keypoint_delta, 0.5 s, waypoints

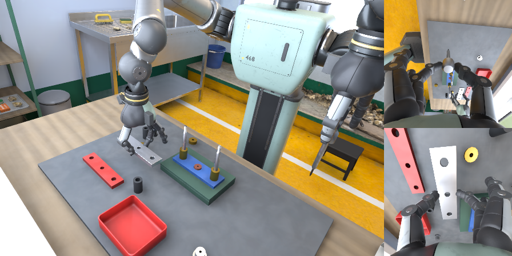R -115 445 575, 1 100 1, 68 -1 73, 32, tips 0 -26 145, 23 78 145, 0 23 147, -23 78 145. L 282 237 392, -1 100 0, -68 -1 -73, 20, tips 0 21 145, 23 -78 145, 0 -17 146, -23 -78 145. Base. Camera 532, 5 54 84, 100 -8 0

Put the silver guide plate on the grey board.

R496558501510499510490500488t500522492i500500500m500467485r500500500 L500500500510499511490499489t500487495i500499500m500520491r500499500 B500500500
